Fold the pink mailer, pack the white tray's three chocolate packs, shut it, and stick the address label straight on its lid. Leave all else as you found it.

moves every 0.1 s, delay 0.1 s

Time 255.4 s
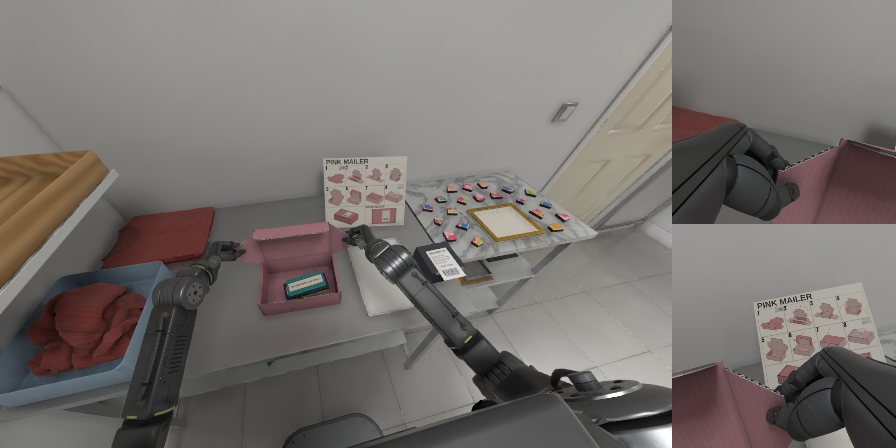C546 R508631360427559534535489593000t515534604i516545606m503543604r491537601l477541591e578627265 L437631349559559555561511422000t514466603i516455605m504457603r490455601l477458592e427631234

R480501472t499498500i502499499m500504501l500502500 L528500480t499501499i501500499m499496501r500496501l500498500
R478500477500499500500t498501500i501497499m500502501l500501500 L528500485499501501500t498498499i500503499m500498501r500498501l500499500e513504490
R489498486498497494500t498502499i500497499m500502500r500502500l500501500 L514498491496504506500t498498499i501504499m500498500r500498500e494498499
R505496496496494486500t497502498i500496498m500504500r500504500l500503500 L496496495492507512500t497500499i501504498m500495500r500496500l500496500e474492508
R519494503495491481500t496498498i501504498m500510500r501511500l500513500 L481495497490509517500t497506499i501496498m500489500r500493500l499486500e460486514
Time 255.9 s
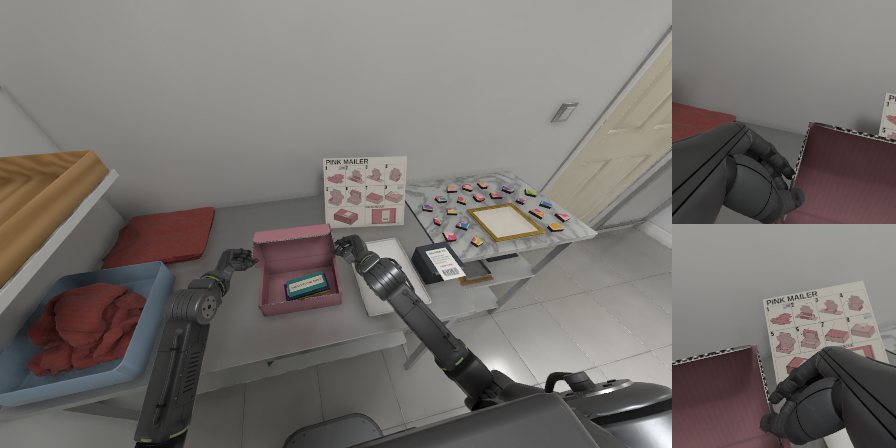C546 R503631352429562534534488593011t516525606i519552607m503546605r490543603l477542591e575628262 L444631343558562554560512421010t515472604i516446607m503454605r490451602l477457592e429632230

R525493505495489478500t496503498i500499497m500503500r500506500l501506500 L475494497489510519500t497502499i501503497m500496500r499496500l500492500e456483516
R524492507497488479500t497497499i500505498m500506501r500506499l500509500 L476493499491512519500t498507500i501496498m500493500r499493500l499489500e458481517
R520492508499487480500t499497500r500506499l500507500 L479492502493513519500t500505501i501497499m500496501l501493500
R513493510502485482500t500491500i499509500m500510500r500510500l500511500 L484492506496515518500t501510501i501490501m500490501r500491500l500491500
R507494512504483483500t501496501i499503501m500505500r500506500l500506500 L489493510499517517500t501504501i500496502m500496501r500496500
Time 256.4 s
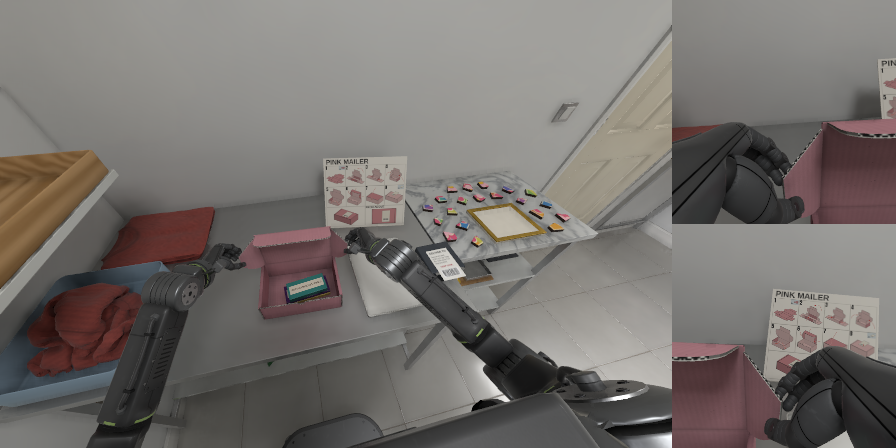C546 R511629354445581521516486598019t512524604i519556604m503555605r490554602l477556591e587619275 L435629342546581536544515411023t512479604i518443604m503443605r489442602l477442592e414624237

R503494514506481484500t501492501i499507501m500508500r500508500l500508500 L492493512500519516500t501507500i500493501m500493500r500493500l500492500
R502494514506480485500t501496501i500502501m500503500r500504500l500504500 L494493512501520516500t500502500i499498500m500498499r500498500l500496500
R501493514506480486500t500492500i500507500m500508500r500508500l500508500 L494493512501520516500t500507500i500493500m500493500r500493500l500493499
R501493513506481486500t500498500i500501500m500501500r500502500l500502500 L494493512502519515500t500502500i500499500m500498500r500498500l500498499
R501493513506481486500t500494500i500506500m500506500r500506500l501504500 L495493512502519515500t500507500i500494500m500494500r500494500l500494500
